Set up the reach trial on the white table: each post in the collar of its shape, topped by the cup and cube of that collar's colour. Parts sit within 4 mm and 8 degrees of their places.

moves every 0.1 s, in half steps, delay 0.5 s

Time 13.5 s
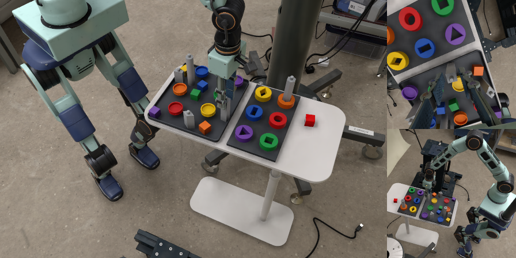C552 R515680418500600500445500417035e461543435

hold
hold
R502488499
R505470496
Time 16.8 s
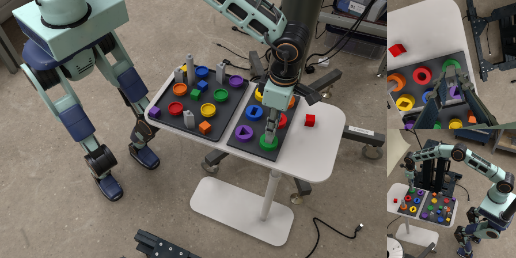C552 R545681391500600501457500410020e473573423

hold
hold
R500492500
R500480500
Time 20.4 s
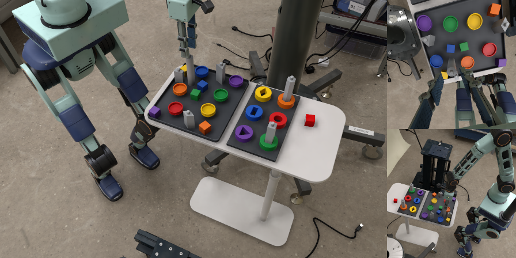C552 R488664458499600500459500409040e440519457

R500522500
R500514500
R500508500499500498460
R500504500
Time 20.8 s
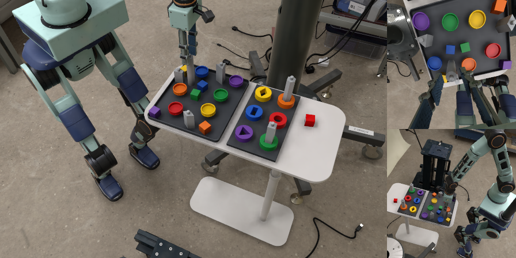C552 R487672458499600500459500409040e447524456

R500502500
R500502500
hold
hold
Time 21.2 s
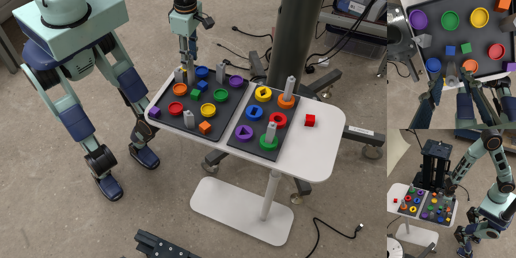C552 R488675458499600500459500409037e450526457

R502488499
R505472496
R520452486e468482483
R538440474e465484477
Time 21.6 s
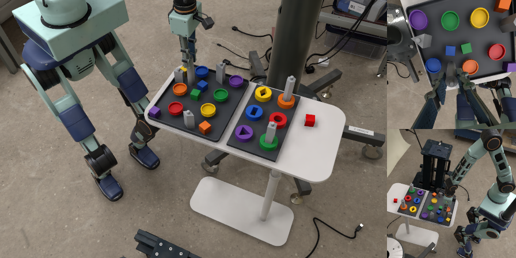C552 R487676458500600500459500409023e450526457

R557444459e483496476
R572458449e505508475
R582472443e524520473
R584480442e533528471
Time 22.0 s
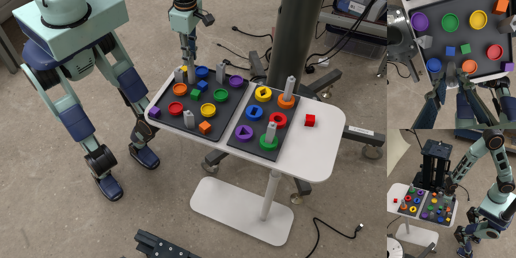C552 R489670457500600499459500409023e446523456

R584486442e538532471
R584492439e541538471
R585496440e542544473
R585496440e544550472
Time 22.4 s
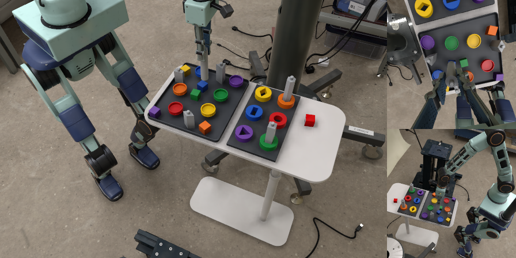C552 R502661448499600500459500409023e445523452

R584498439e545554473
R584500439
R585504440
R582506443
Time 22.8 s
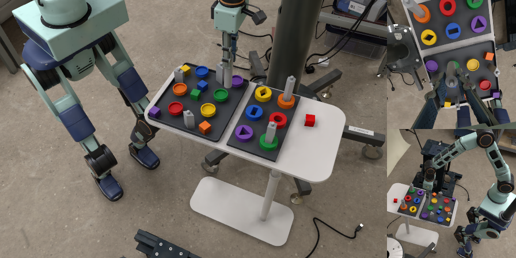C552 R522658434499600500459500409023e455533443

R573512450
R562516459
R541520474
R520518486
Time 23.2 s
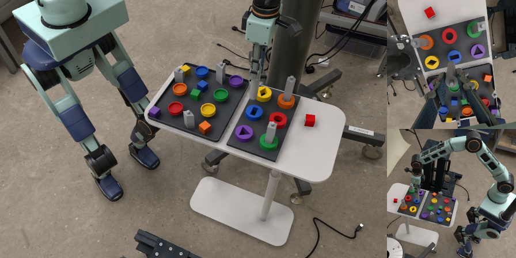C552 R541658420499600500459500409023e466547437

R506510495
hold
hold
hold
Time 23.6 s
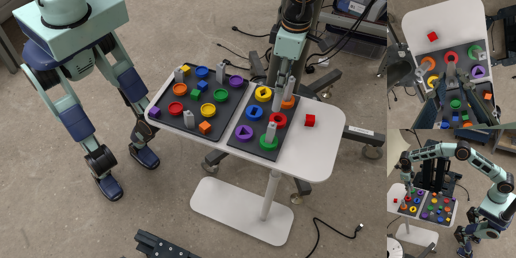C552 R554662411499600500459500409023e474563434

R502508499
R502516499
R500524500
R500526500
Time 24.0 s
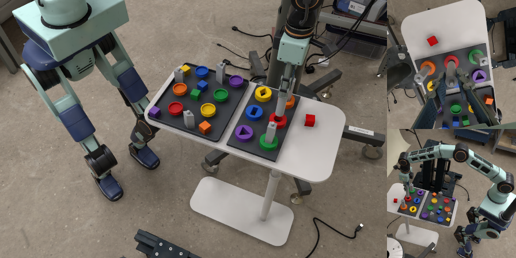C552 R554663411500600499459499409023e475564434

R500524500
R500522500
R500522500
R500522500
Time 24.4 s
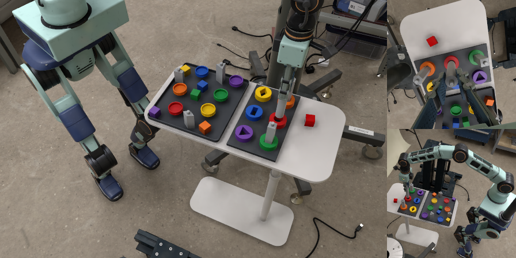C552 R555666411500600500459499409023e476566434

R500514500
R500508500
R500504500
hold
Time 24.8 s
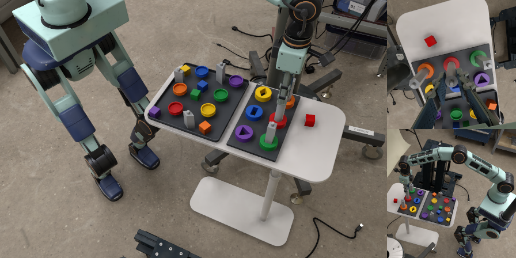C552 R554672411500600500459499409023e477568433

hold
R500502500500500500513
hold
hold
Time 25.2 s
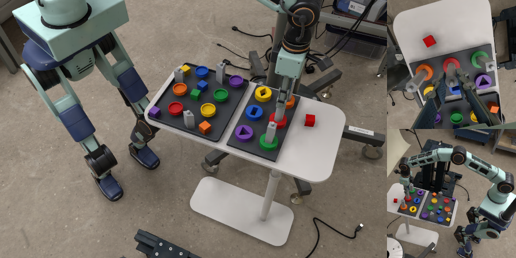C552 R554674411500600500459499409023e477569433

hold
R500492500
R500478500
R498456501
R495432507
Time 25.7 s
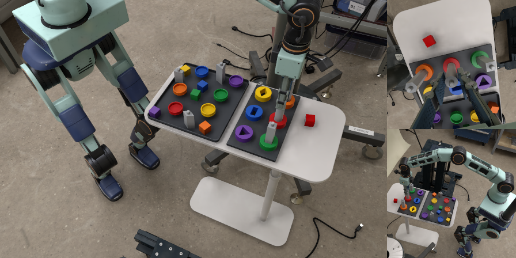C552 R554674411500600500459499409034e477570433

R484428521501502502500
R466444541501508502500
R450472562500514500507
R438498576500520500500
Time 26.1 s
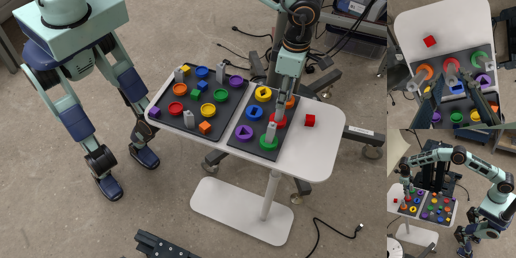C552 R554671411500600500459499409036e476567434

R432514584501526502500
R432520581501528502500
R434522583501528502500
R434522583501526502500
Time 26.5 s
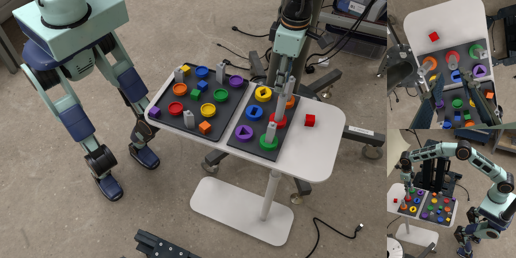C552 R551659415500600500457500410036e472556436

R432524584501526502500
R434526580501526502500
R439532574501522502500
R450538562500516503500
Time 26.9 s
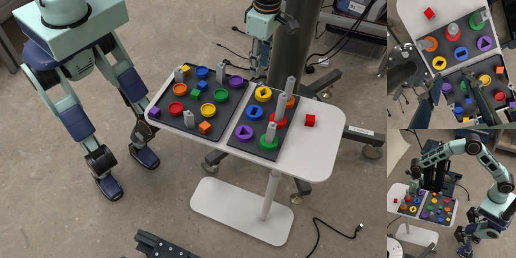C552 R535661434500600500439500420043e463539447

R464538545
R481532524500504500500
R494522508
hold
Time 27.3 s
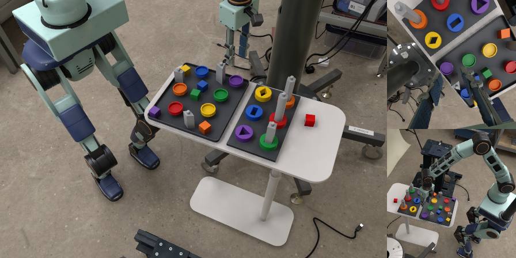C552 R521666452500600500425500434043e459533457

R500502500
hold
hold
R500506500
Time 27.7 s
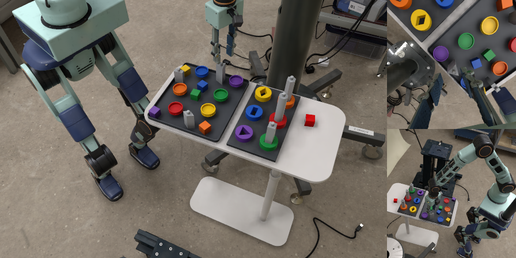C552 R514673460500600500421499438043e460534461

R500514500501498502500
R500528500
R499536498500498500500
R502536499
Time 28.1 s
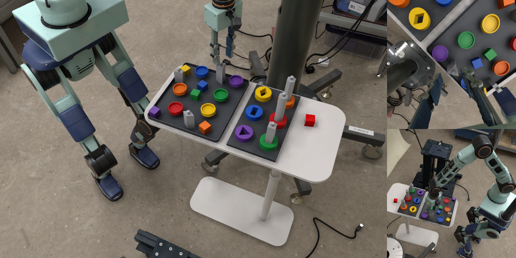C552 R514674460500600500421500439043e461534461

R500532500
R502528499
R500522500
R500514500
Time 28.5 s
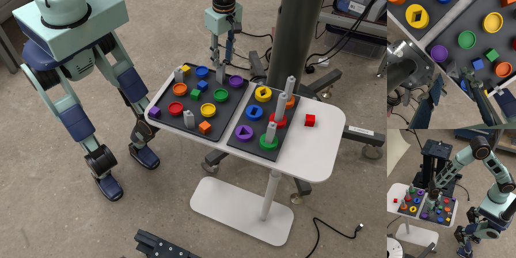C552 R514679460499600500422499438043e463536460

R500508500500500500460
R500504500500500500460
R500502500500500500460
R498502501500500500467
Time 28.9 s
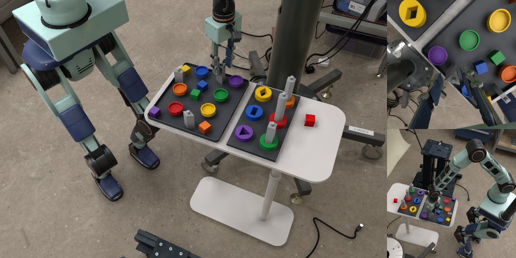C552 R514686460499600500422500438043e468541460

hold
hold
hold
hold
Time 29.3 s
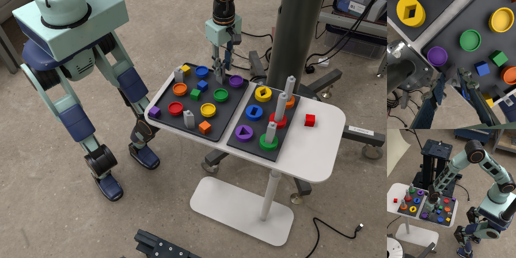C552 R514687460499600500422500438027e468542460

R502488499
R502472493
R507454471500494500500
R511446450500484500500
R515454436500474500500
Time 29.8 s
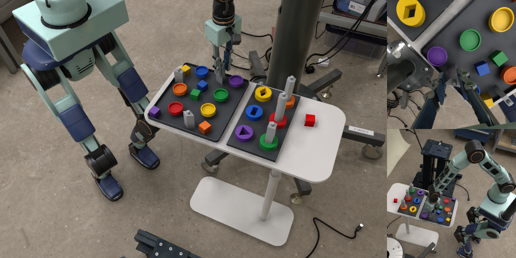C552 R514687460499600500422500438026e468542460

R515468433500468500500
R517478432500464500500
R515484433500464500500
R515488433500464500500e492510447
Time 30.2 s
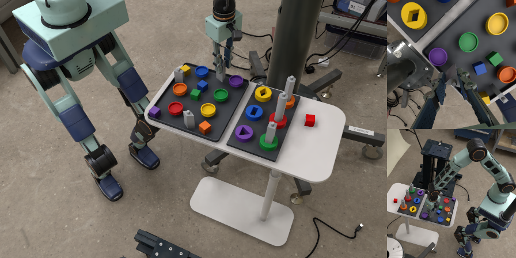C552 R515680456500600500424500435026e464537456

R515490433500464500500
R514492432500464500500
R515494433499462498500
R515494433499462498500
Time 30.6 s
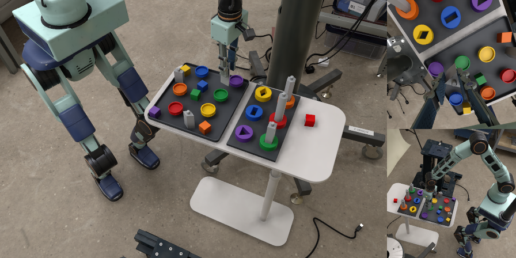C552 R518673442500600500442500418026e461537446

R514496432500464500500
R515498430500464500500
R515502430499466498500
R515506430499472498500
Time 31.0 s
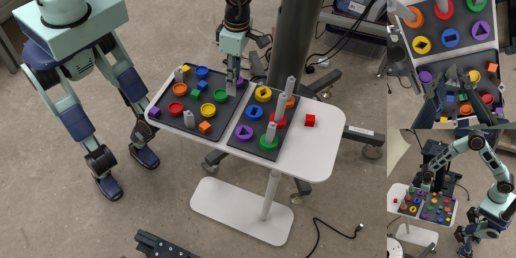C552 R521671429499600501464500407026e460540438

R515514433499480498500
R512518451499488498500
R507518476
R502510493
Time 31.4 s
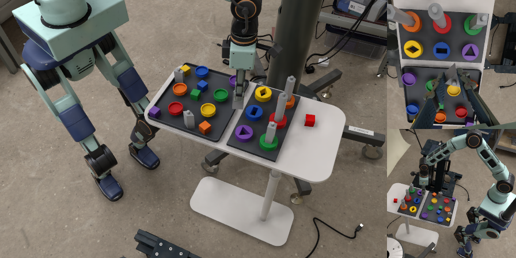C552 R525671412499600500494500400026e459546426

R500504500
hold
hold
R501508502501498502500
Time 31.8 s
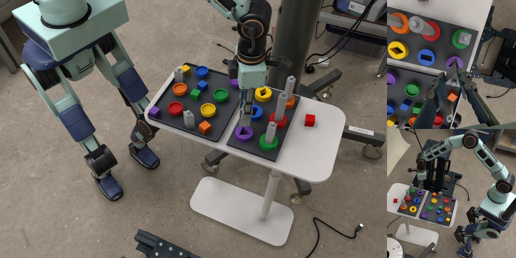C552 R527673401500600501507501400026e459551421

R501518502
R503524503
R501524502
R498524501
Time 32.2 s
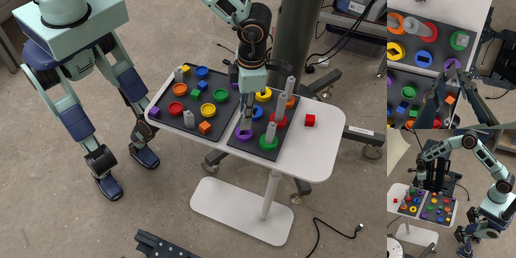C552 R528675400500600500507500400026e460552420

R500522500
R500522500
R500520500
R500516500
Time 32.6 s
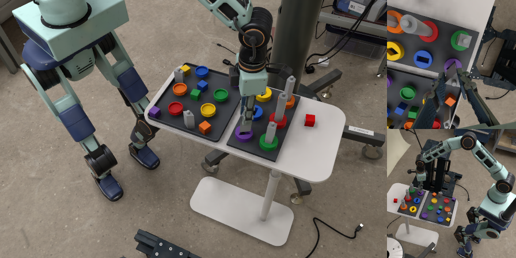C552 R528678401499600500508501400026e461555420

R500510500
hold
hold
R500502500500500500513
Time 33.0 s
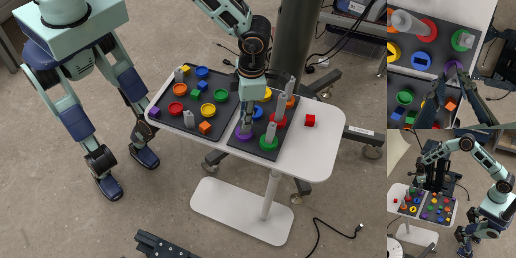C552 R528684401499600500508500400026e463558419

hold
hold
hold
R500498500
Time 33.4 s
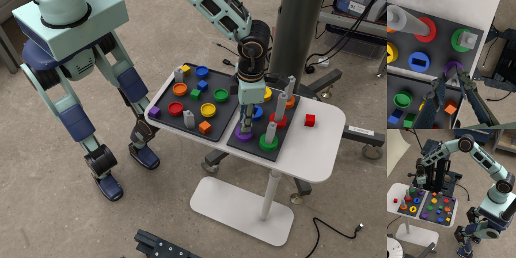C552 R528685401500600500508500400026e463559419

R500488500
R500474500
R500454500
R497442500
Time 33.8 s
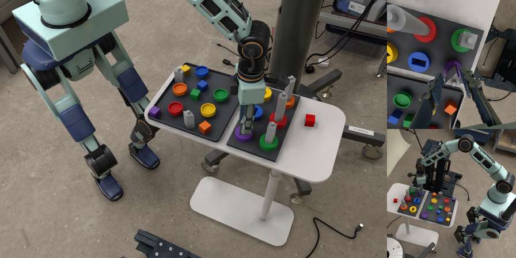C552 R528685401499600500508500400039e463559419

R484446503
R468462508500500500495
R443476516500502500500
R420486522501504502500
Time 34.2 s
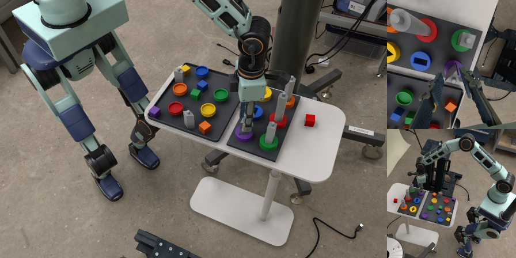C552 R528680401500600500508500400039e462555420

R407494522501504502500
R405500523501504502500
R404508525501506502500
R408514524
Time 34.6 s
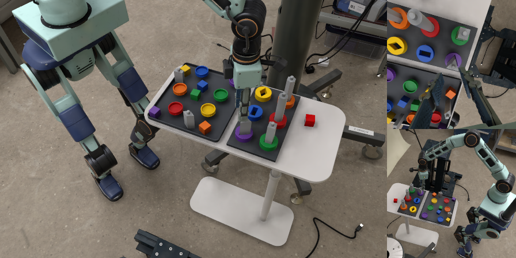C552 R523671402500600500508500400035e457548421

R421522518500504503500
R442526514
R465526511
R483522504
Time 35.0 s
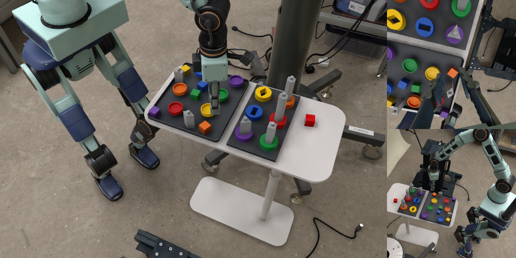C552 R501671408500600500504500400034e445535425

R494514502500500500500
R500504500
hold
hold
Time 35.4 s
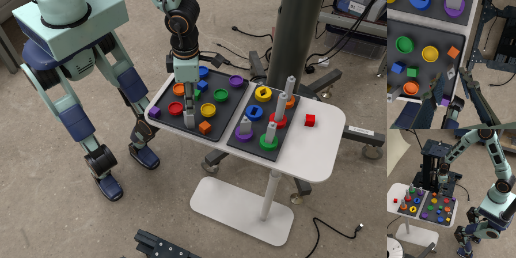C552 R488675411499600500502500400034e442532426

R500506500
R500516500
R501528502500502500500
R501534502
